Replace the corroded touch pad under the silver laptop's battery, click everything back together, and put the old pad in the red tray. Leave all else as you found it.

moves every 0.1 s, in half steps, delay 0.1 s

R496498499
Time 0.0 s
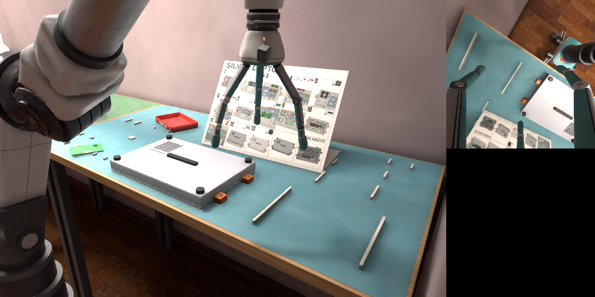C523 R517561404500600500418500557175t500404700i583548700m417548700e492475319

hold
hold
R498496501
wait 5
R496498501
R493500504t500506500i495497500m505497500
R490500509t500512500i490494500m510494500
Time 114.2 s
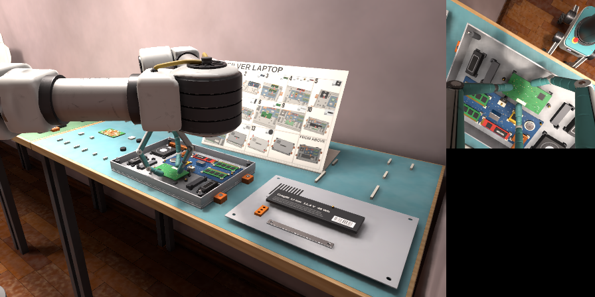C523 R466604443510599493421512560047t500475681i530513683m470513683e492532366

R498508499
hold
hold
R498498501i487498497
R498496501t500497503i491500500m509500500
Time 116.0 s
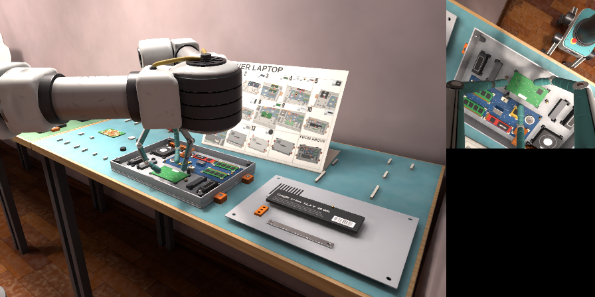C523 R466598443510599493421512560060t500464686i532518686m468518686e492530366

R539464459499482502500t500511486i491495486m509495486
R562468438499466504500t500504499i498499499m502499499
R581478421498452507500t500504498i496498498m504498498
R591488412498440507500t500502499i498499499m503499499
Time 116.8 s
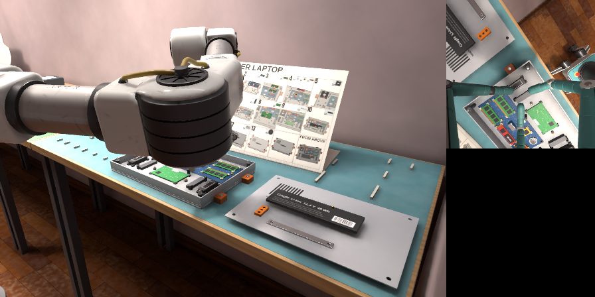C523 R491592420506600495401506511027t500480666i518510666m482510666e484531333

R595498405500426506500t500500502i500500502m500500502
R595498407499426504500t500503499i498498499m503499499
R595498407501426504500t500500501i501500501m499501501
R595496407501428504500e471506452
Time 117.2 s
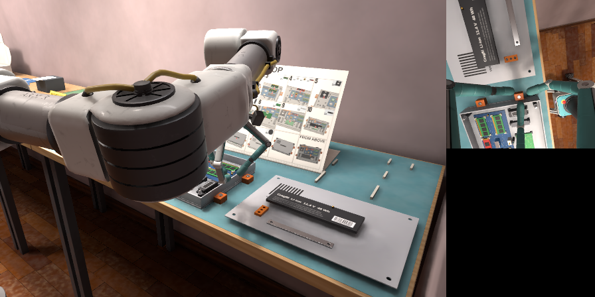C523 R508592403503600497405502469025t500481667i516509666m484509666e478531320

R595498407501428504500i501501501e477506460
R592504410501432504500e482506472
R586512417502438501500e488504478
R570532428502454501500e492504486
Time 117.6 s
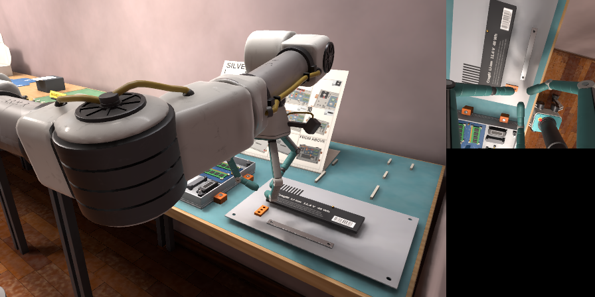C523 R524593387500600499426500433027t500480667i517510667m483510667e474532314

R552550445500470500500e496504491
R534558464499484498500e496504493
R519554478e498504499
R508538490
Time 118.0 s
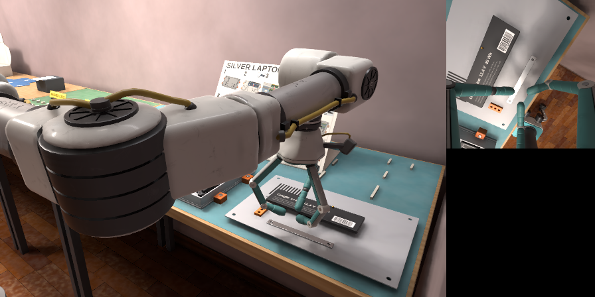C523 R534601378499600500439500421027t500480667i517510667m483510667e473533312

R501522496
R498508501
R496502501
hold
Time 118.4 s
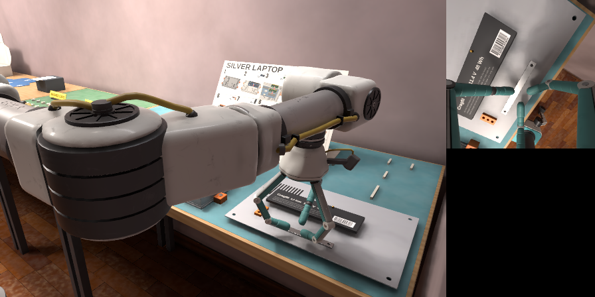C523 R535606377500600500440500420027t500480667i517510667m483510667e473533312

hold
hold
R498504501500498500500
R499512502500496500500
R499518502
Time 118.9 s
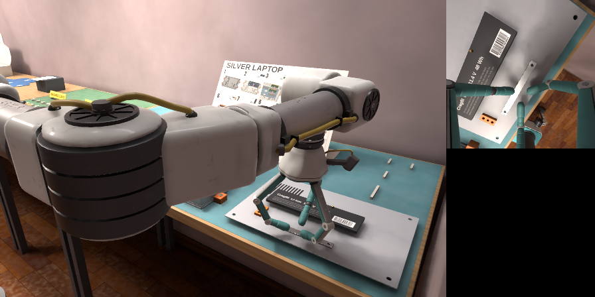C523 R535606378500600500440500420027t500480667i517510667m483510667e473533312

R498518501
hold
R498504499
Rt500499501
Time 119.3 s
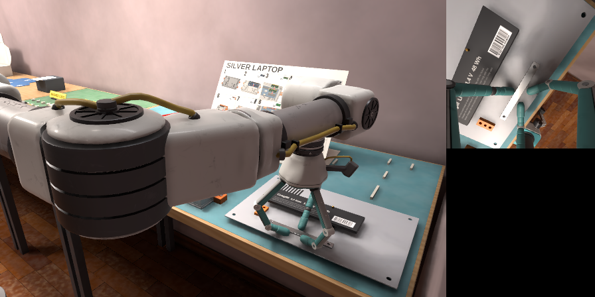C523 R535609378500600500441500419027t500481667i517510667m483510667e473533313

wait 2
Rt500504501i496498500m504497500
R498500499
Rt500504501i496498500
Rt500504501i496498500m504498500
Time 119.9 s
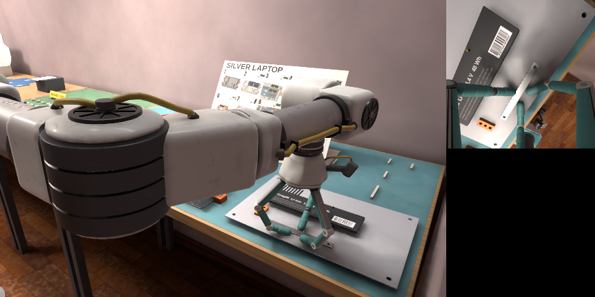C523 R535609378500600500441501419019t500484667i514508667m486508667e473533313

Rt500499501i496497500m504498500
Ri496497500m500500501
Ri496497500m498500500
Ri500499500m500499500
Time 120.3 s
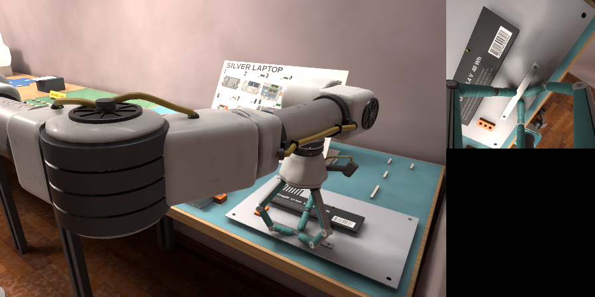C523 R535609378500600500441500419015t500484667i510507668m488507668e473533313

Rt500503499i498498498m505497498
Rt500504498i497497497m507496497
Rm505497497
Rm502497498
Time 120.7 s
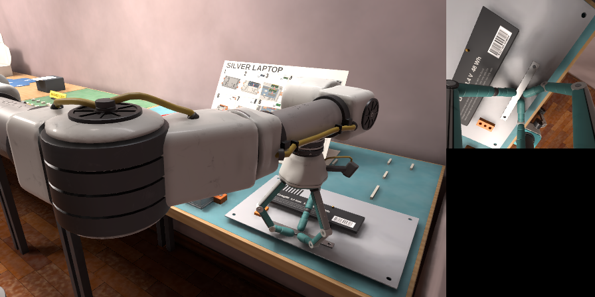C523 R535609378500600500441500419011t500485666i509507667m492507667e473533313

Ri497497498m502497498
Rt500504499i497496498m503496498
hold
Rt500505499i496495498m503495498
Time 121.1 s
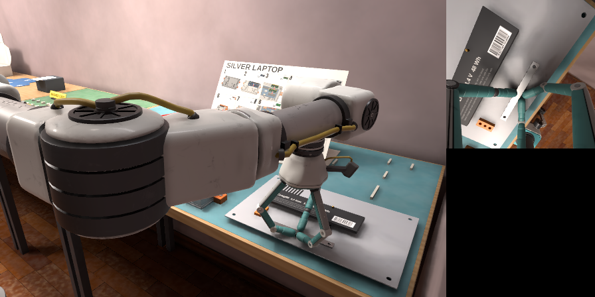C523 R535609378500600500441500419008t500486665i507506666m494506665e473533313

Rt500506498m503495498
R496498501t500507498
R496494501t500507497i497494497
R494488502
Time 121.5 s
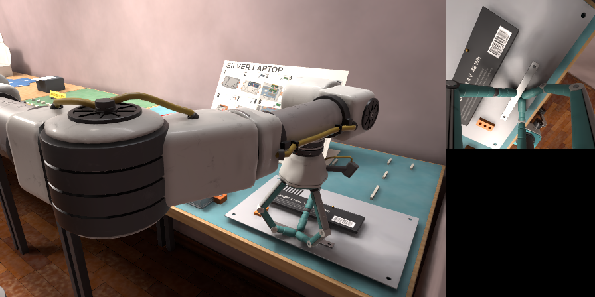C523 R535609378500600500441500419008t500486666i506506666m494506665e473533313

R489472507m503494497
R481452513
R464440528
R444440546502500499500
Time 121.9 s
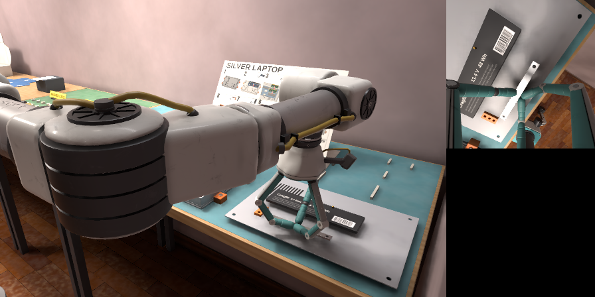C523 R533603380500600500441500419007t500485667i506505665m494505665e473533313

R424454565i495495497m504496497
R409472580503500497500
R401488588505500497500
R395496590505500497500
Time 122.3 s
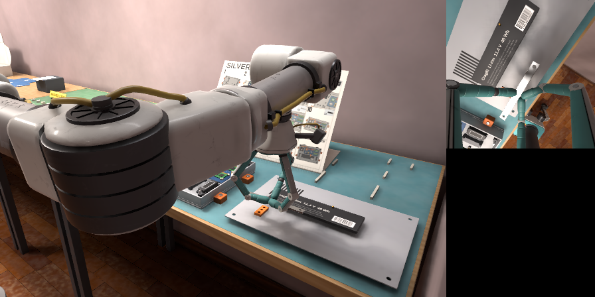C523 R519598393502600502441503419007t500485667i505505665m494505665e474532314

R393498590506500498500
R394498592506500498500
R394498592506502498500
R394496592505502497500
